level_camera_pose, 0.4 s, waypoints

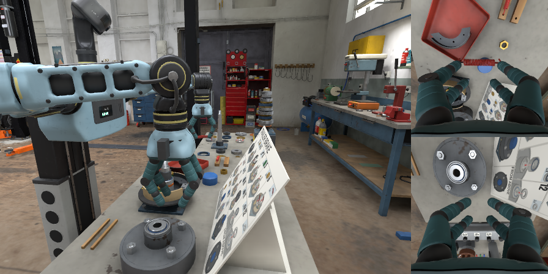R -63 215 385, 0 100 0, 99 0 -16, 27, tips 19 -21 131, 19 22 131, -19 21 131, -19 -21 131. L -15 226 911, 1 100 0, 100 -1 6, 60, tips 18 38 131, 19 -39 131, -19 -28 130, -19 28 130. Base. Camera 1258, 0 25 97, 100 1 0
R484554346500600500599500484027t500500500i500500500m500500500r500500500 L496556478501600500600499506060t500500500i500500500m500500500r500500500 B500500500

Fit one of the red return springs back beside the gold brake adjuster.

Rr500501500 L475549455500600500573500432046t500496500i500507500m500497501r500503501
